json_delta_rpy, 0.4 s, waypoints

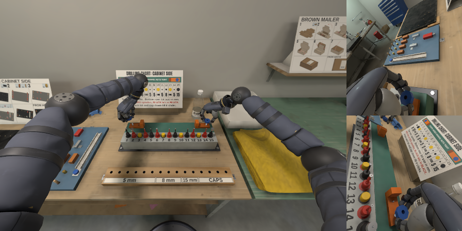R 608 -196 125, 0 -1 -100, 62 78 0, 24, tips 16 27 124, 24 66 125, 6 66 125, -10 43 56, -22 42 51. L 618 249 137, 1 1 -100, 61 -79 0, 23, tips 15 -25 124, 24 -63 126, 6 -63 125, -10 -43 56, -22 -42 51. Base. Camera 134 -1 582, 75 0 -66, -1 -100 0

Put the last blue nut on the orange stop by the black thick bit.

{"right": {"position": {"x": 0.3, "y": 0.3, "z": 0.1}, "rotation": {"roll": 0.4, "pitch": 0.1, "yaw": -0.1}, "grip": 0.10, "thumb": {"thumb_x": 1.0, "thumb_y": 17.0, "thumb_z": -4.9}, "index": {"index_x": -1.1, "index_y": -8.3, "index_z": -2.8}, "middle": {"middle_x": -0.2, "middle_y": -8.3, "middle_z": -2.9}, "ring": {"ring_x": -0.2, "ring_y": -0.2, "ring_z": -0.1}, "little": {"little_x": 0.3, "little_y": 0.0, "little_z": -0.1}}, "left": {"position": {"x": -8.2, "y": -14.4, "z": -11.4}, "rotation": {"roll": -0.5, "pitch": 0.5, "yaw": 6.0}, "grip": 0.10, "thumb": {"thumb_x": 1.9, "thumb_y": -18.4, "thumb_z": -4.9}, "index": {"index_x": -1.8, "index_y": 9.3, "index_z": -2.8}, "middle": {"middle_x": -0.2, "middle_y": 8.0, "middle_z": -3.0}, "ring": {"ring_x": -0.1, "ring_y": -0.3, "ring_z": -0.2}, "little": {"little_x": 0.3, "little_y": 0.0, "little_z": 0.0}}}
